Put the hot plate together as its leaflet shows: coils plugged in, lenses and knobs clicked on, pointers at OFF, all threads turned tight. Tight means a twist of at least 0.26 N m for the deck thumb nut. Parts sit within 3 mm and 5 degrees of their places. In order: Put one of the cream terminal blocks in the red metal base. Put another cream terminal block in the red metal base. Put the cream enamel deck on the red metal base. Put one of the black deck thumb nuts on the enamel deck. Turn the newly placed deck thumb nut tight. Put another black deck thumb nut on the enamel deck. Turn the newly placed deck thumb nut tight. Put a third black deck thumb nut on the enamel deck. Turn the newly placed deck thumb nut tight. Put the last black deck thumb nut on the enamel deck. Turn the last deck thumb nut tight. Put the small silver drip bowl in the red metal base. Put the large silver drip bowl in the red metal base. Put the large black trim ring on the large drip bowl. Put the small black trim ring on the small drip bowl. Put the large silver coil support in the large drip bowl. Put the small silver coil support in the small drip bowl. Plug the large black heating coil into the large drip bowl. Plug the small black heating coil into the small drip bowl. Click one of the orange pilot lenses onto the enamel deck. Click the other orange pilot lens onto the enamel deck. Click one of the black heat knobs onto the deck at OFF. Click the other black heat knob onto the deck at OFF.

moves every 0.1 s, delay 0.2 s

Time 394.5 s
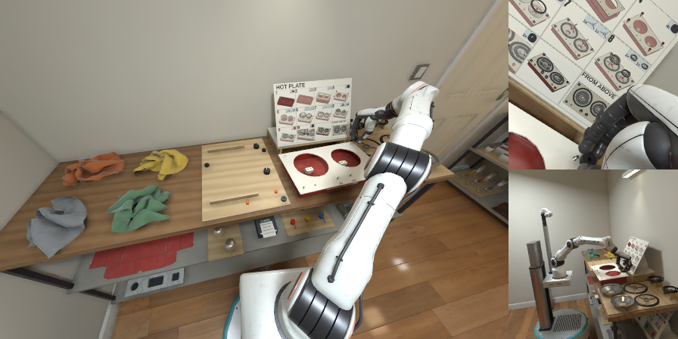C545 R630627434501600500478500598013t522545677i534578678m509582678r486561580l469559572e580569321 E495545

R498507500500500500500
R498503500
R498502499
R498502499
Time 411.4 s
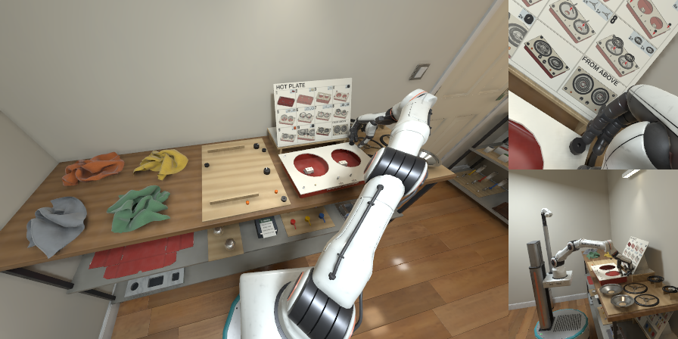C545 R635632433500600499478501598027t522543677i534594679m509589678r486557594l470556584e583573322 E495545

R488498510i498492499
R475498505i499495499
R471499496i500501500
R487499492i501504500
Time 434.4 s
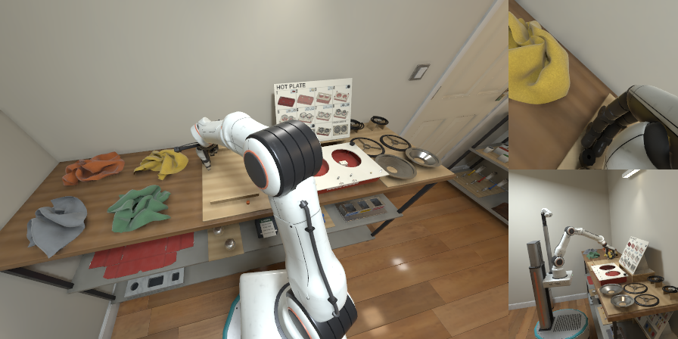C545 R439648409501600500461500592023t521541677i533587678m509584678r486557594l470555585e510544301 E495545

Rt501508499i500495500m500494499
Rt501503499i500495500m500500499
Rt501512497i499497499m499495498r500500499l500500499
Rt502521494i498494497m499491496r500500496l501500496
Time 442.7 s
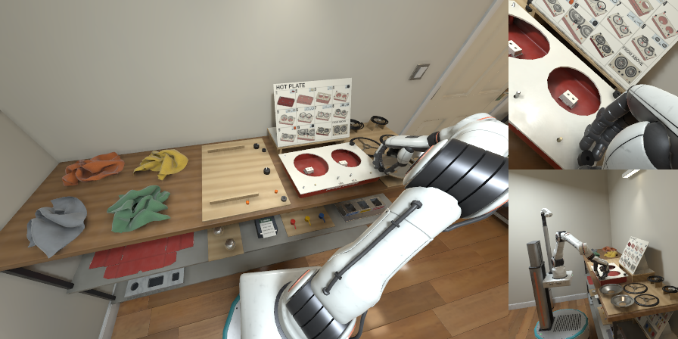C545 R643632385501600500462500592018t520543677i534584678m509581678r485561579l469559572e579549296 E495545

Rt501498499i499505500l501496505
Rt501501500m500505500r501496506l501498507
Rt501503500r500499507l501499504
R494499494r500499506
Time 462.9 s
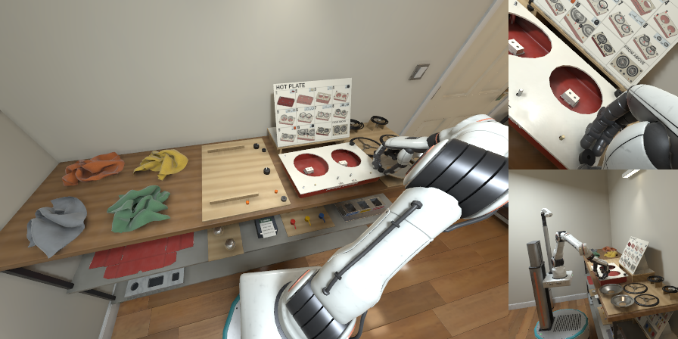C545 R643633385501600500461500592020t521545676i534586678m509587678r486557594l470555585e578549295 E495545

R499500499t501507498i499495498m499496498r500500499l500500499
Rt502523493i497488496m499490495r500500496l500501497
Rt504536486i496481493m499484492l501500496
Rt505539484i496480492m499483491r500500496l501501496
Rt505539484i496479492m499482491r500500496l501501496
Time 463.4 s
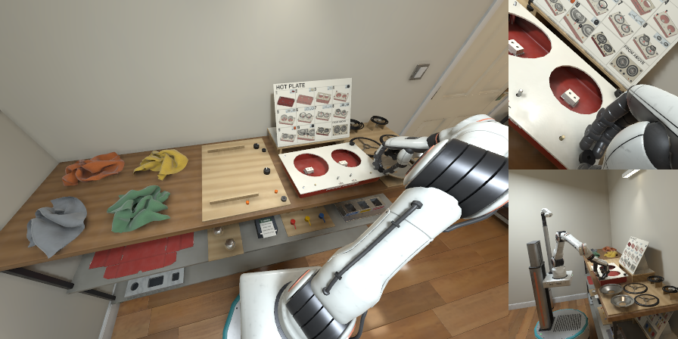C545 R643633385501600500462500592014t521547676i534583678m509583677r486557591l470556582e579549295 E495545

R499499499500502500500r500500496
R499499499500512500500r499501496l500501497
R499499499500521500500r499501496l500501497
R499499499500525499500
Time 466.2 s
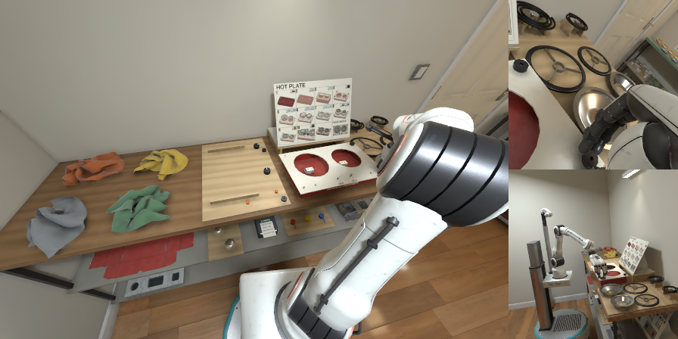C545 R642632386501600500580499559013t507549674i535576676m512589678r486561580l469559573e555536286 E495545

Rt511491502i499520502m497508500r500497509l500499504
R500500499t507496501i498509501m497501500r500499506l501498507
Rt504500500i499500500r500500503
Rm499497499r500500503l500500504
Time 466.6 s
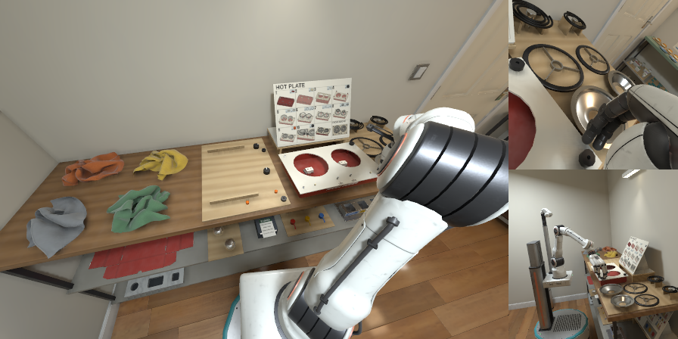C545 R642632385501600500581499559038t519538676i534597678m510598678r486558588l469557578e555536286 E495545

Rt502500501i500498500l501500503
Rm500499500r500500503
Rr500500503
R499497499t501502500i500497500m500498500r500500503l500500501
R499487499t501504499i500498500r500500501
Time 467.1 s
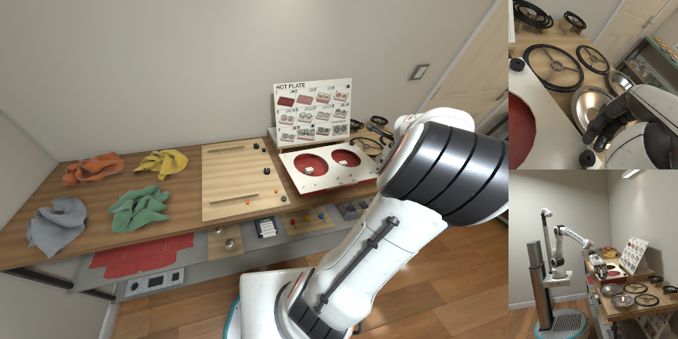C545 R642632385501600500581499559034t521539677i534594678m509595678r486557592l470556584e555536286 E495545

R495477498500498500500t501511498i500496499m500496499r500500497l500500498
R477478491500489500500t501516496i499494498m499493498r500500496l501501496
R460487484500480500500t500499500i500499500m500499500r500500501l501500501
R452494480500478501500t499491502i500502501m500502501l500500502
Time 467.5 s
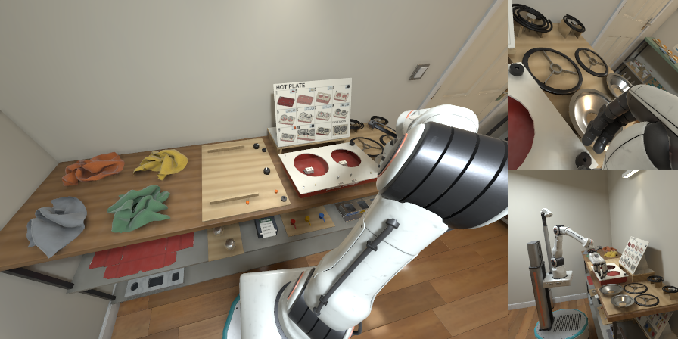C545 R640626384501600500579499562023t522547675i534591677m509591677r486557591l469556583e551534282 E495545

R449497479500478501500
R449498480500479501500r500500501l500499501
R449499480500479502500
R449500480500480502500
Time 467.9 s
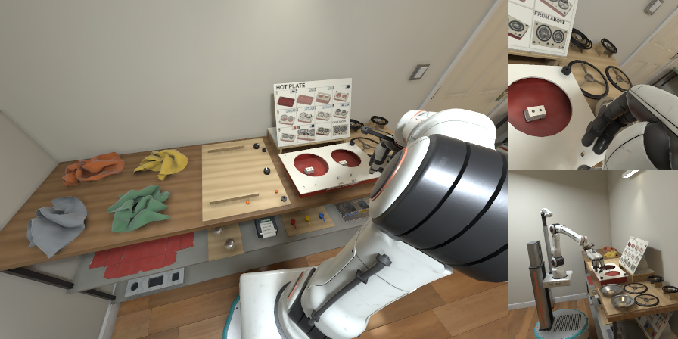C545 R622624377502600500558499582027t521542676i533591678m509591678r486557593l469556584e542532271 E495545

R448500479500480502500
R448500479499479502500
R449500480499479503500
R450500481499479503500
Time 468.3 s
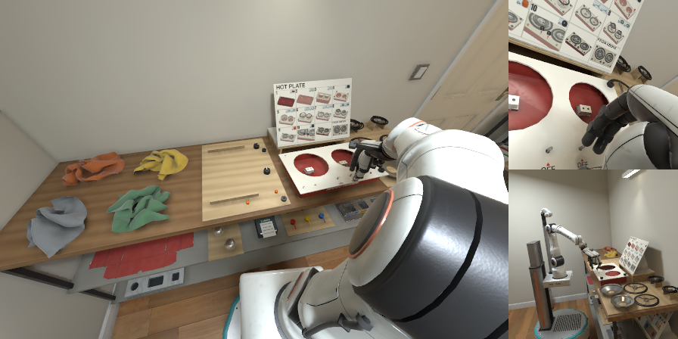C545 R600623369503600501530498595029t521541677i533591678m509591678r486557594l470555585e531531258 E495545

R448500481499478502500
R448500483499478502500
R449500485499477502500
R463501490499482502500
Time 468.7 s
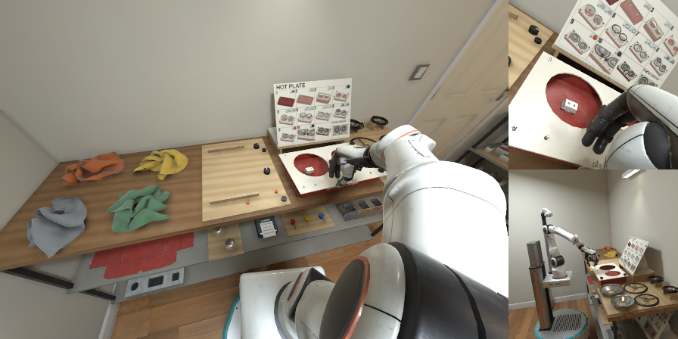C545 R578623360503600501499499600029t521541677i533591678m509591678r486557594l470555585e523534246 E495545

R484501496
hold
hold
hold
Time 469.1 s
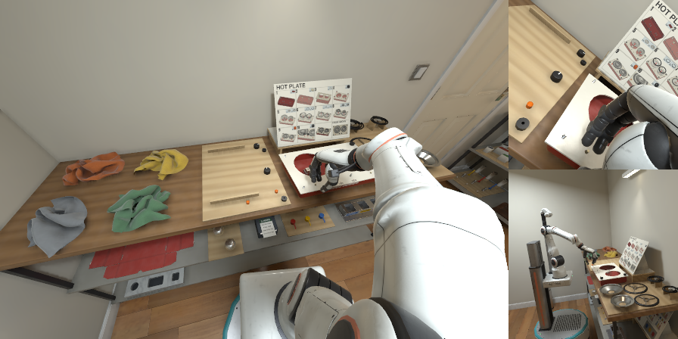C545 R563624356502600501475500597029t521541677i533591678m509591678r486557594l470555585e521536240 E495545

hold
R499499500500499500500
hold
hold
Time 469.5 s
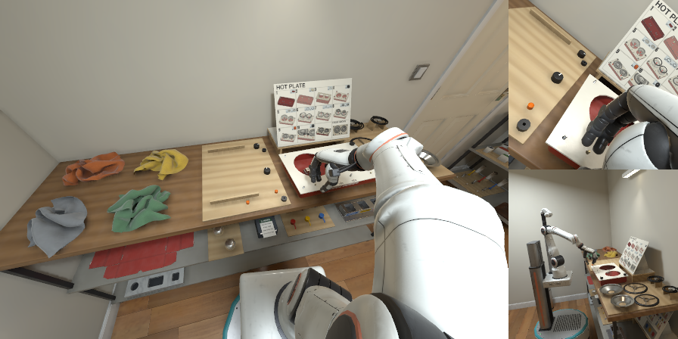C545 R563624356501600500475500597029t521541677i533591678m509592678r486557594l470555585e521535240 E495545

hold
hold
R491496501500494500500
R481492501500486500500
R472493500500480500500
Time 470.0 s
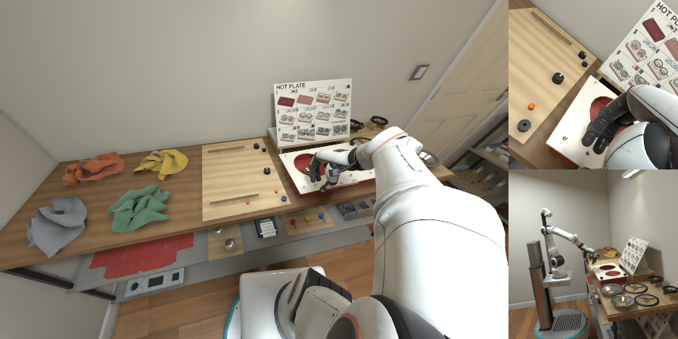C545 R562623356502600501473500596029t521541677i533591678m509591678r486557594l470555585e521535240 E495545

R464497500500475501500
R460504501499473501500
R462512502499474501500
R471525501499480501500
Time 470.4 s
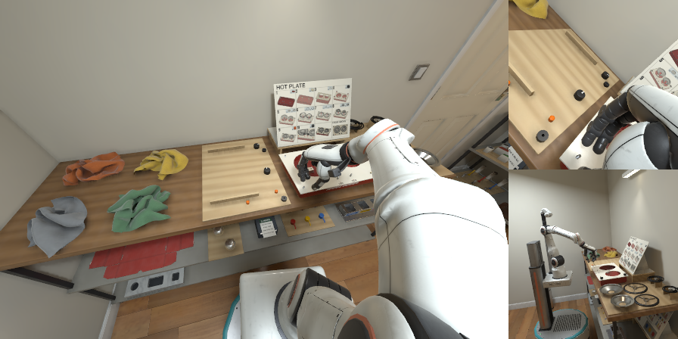C545 R548621356502600501443500582029t521541677i533591678m509592678r486557594l470555585e525534242 E495545

R481535500500486502500
R489533500500491502500
R494525500500495502500
R497512499500498501500
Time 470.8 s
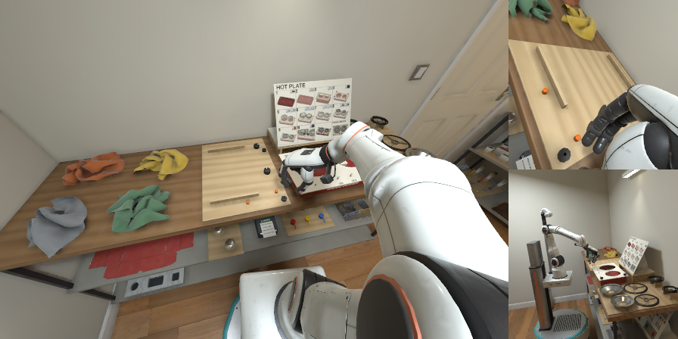C545 R537632356502600500423501564029t521541677i533591678m509592678r486557594l470555585e531532250 E495545

R499503499
hold
hold
hold
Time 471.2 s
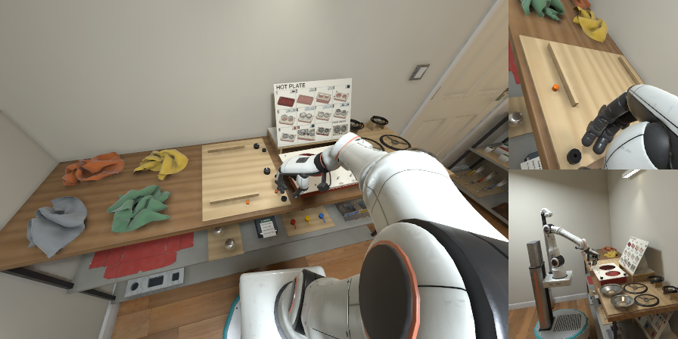C545 R535637356501600500421501561029t521541677i533591678m509592678r486557594l470555585e531532252 E495545

R501500500
R502501500
hold
hold
hold
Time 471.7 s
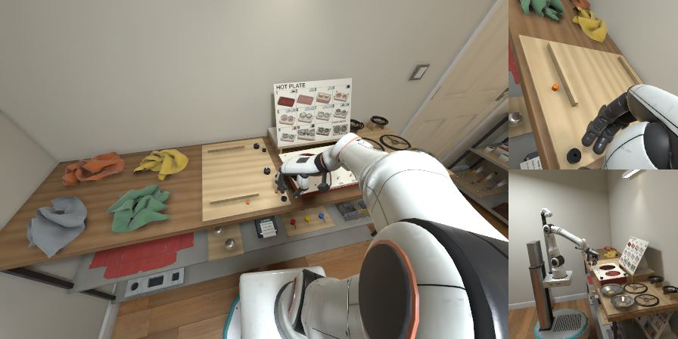C545 R536638356501600500421501561029t521541677i533591678m509592678r486557594l470555585e531532252 E495545

R494510501500499500500
R489520501
R491525501
R496523500
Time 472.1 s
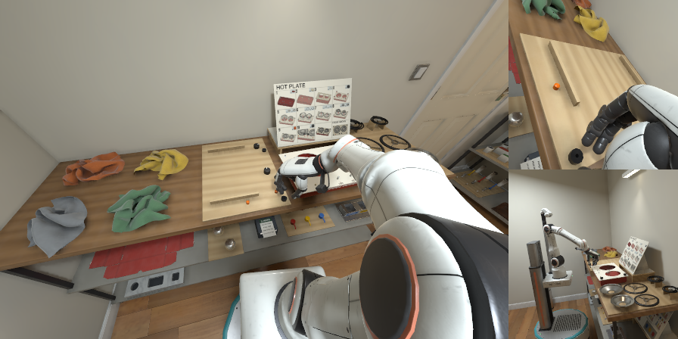C545 R534642357501600499420501561029t521541677i533591678m509592678r486557594l470555585e532532254 E495545

R499515499
hold
Rt500503500i500498500m500498500
Rt500505500i500496500m500495500
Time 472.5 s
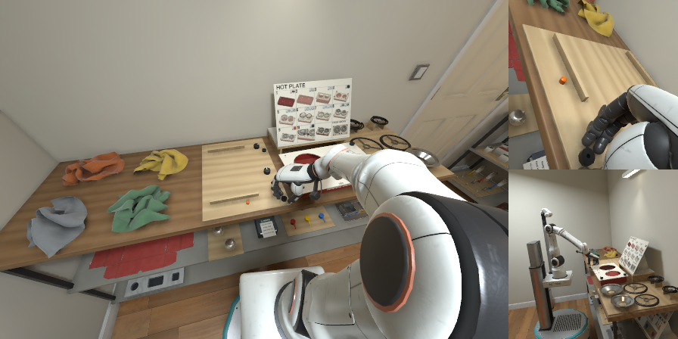C545 R533648357501600499421501561029t521541677i533591678m509592678r486557594l470555585e534531257 E495545

Ri500496500
Rt500506500i500496500m500495500
Rt500506500i500496500m500495500
Rt500506499i500496500m500495500
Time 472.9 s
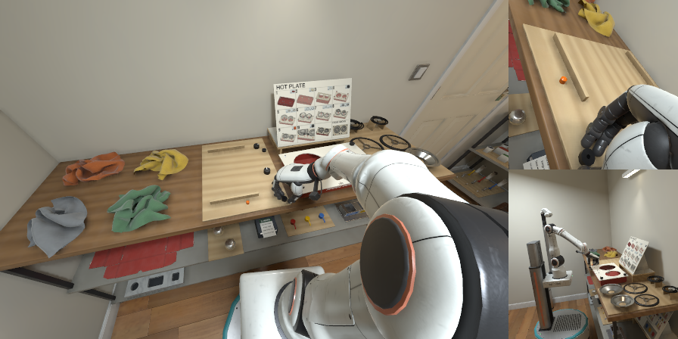C545 R533648357501600500421501561021t521544677i533587678m509586678r486557594l470555585e533531257 E495545

Rt500502499i501500500m500495500
Rt500507498i500498499m500499499
Rt501516496i499494498m500496498r500500497l501501497
Rt502524493i498490497m499493496r500500496l501501496
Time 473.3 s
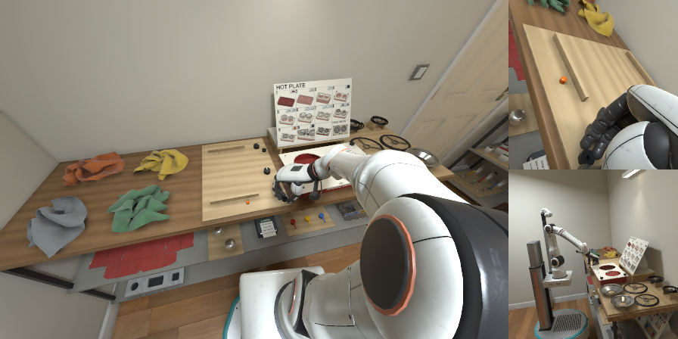C545 R533648357501600500421501561018t521544677i534585678m509582678r486557594l470555585e533531257 E495545

R500500500t502525492i498489496m499490495r500500496
R500489501r500500496l501501496
R500475502i498488496r500500496
R501461508501503500500t502522493r500501496l501501497
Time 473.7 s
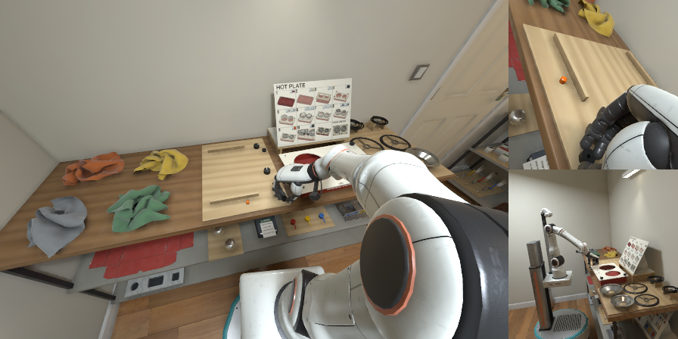C545 R533646357501600500420501561014t521548676i534585678m508582677r486557589l470556580e533531256 E495545

R503453515500505500500r500501496l500501497
R504452523499507500500
R506457530500509500500r499501496l500501497
R508472540500512500500
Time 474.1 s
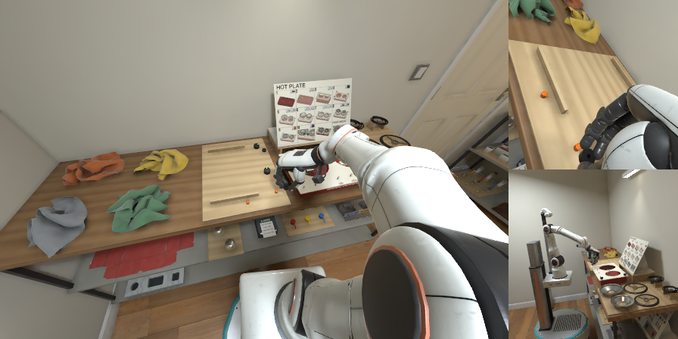C545 R534627364501600500425501566014t522548677i534585678m508582677r486558584l470558576e532532251 E495545

R509485549500514501500m500491496r499501497l500501497
R509495554500514500500
R510499554501514500500r500502498l500501499
R509504552502515500500
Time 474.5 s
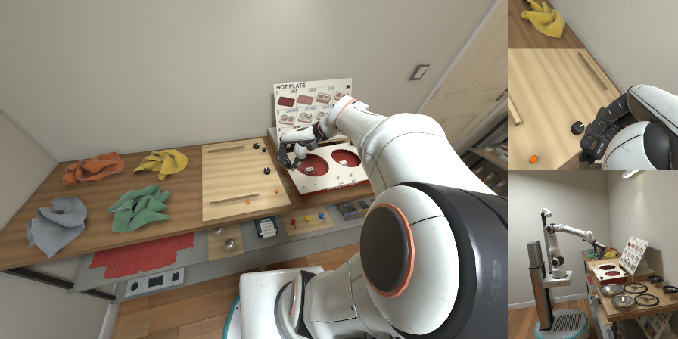C545 R537619384501600499439502579014t522548677i534585678m509582677r486559580l469559573e536531264 E495545

R509508550503515499500
R507511540503512499500
R505511528502509500500
R503507514502505500500
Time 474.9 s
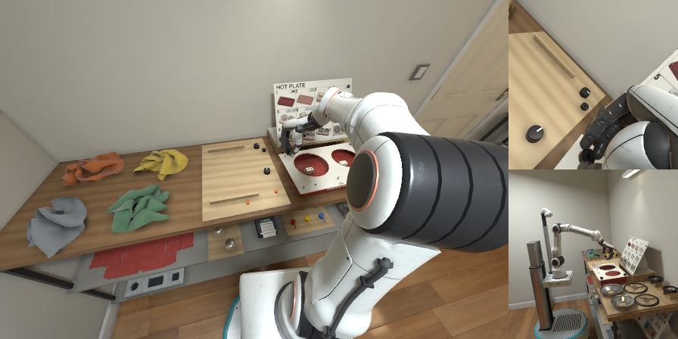C545 R541622405501600498457502590014t522548677i534585678m509582677r486560579l469560572e539533279 E495545

hold
hold
hold
hold
